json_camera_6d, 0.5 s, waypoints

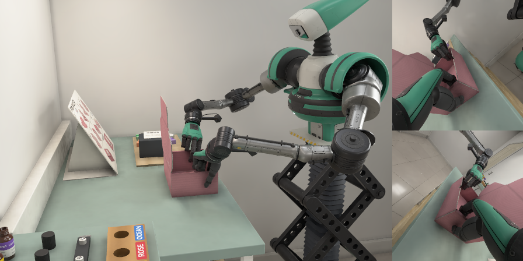R -15 107 1454, -19 98 3, 16 6 -99, 8, tips 15 36 124, 23 58 125, 6 59 124, -10 43 56, -22 41 51. L 31 163 1241, -22 90 37, 18 41 -89, 9, tips 15 -34 124, 23 -56 124, 6 -60 124, -10 -43 56, -21 -41 51. Base. Camera 1377, -1 -97 -25
{"right": {"position": [-0.015, 0.107, 1.454], "rotation": [0.969, 0.182, 0.167, 0.159, 0.059, -0.985], "gripper": 0.008, "thumb": [0.015, 0.036, 0.124], "index": [0.023, 0.058, 0.125], "middle": [0.006, 0.059, 0.124], "ring": [-0.010, 0.043, 0.056], "little": [-0.022, 0.041, 0.051]}, "left": {"position": [0.031, 0.163, 1.241], "rotation": [0.959, 0.130, 0.253, 0.180, 0.413, -0.893], "gripper": 0.009, "thumb": [0.015, -0.034, 0.124], "index": [0.023, -0.056, 0.124], "middle": [0.006, -0.060, 0.124], "ring": [-0.010, -0.043, 0.056], "little": [-0.021, -0.041, 0.051]}, "base": [0.000, 0.000, 0.000]}

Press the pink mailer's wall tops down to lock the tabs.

{"right": {"position": [-0.015, 0.109, 1.453], "rotation": [0.971, 0.171, 0.166, 0.159, 0.054, -0.986], "gripper": 0.016, "thumb": [0.014, 0.031, 0.124], "index": [0.023, 0.064, 0.125], "middle": [0.007, 0.065, 0.124], "ring": [-0.010, 0.043, 0.056], "little": [-0.022, 0.041, 0.051]}, "left": {"position": [0.032, 0.166, 1.243], "rotation": [0.961, 0.116, 0.250, 0.182, 0.414, -0.892], "gripper": 0.019, "thumb": [0.015, -0.028, 0.124], "index": [0.023, -0.062, 0.124], "middle": [0.006, -0.066, 0.124], "ring": [-0.010, -0.043, 0.056], "little": [-0.021, -0.042, 0.051]}, "base": [0.000, 0.000, 0.000]}
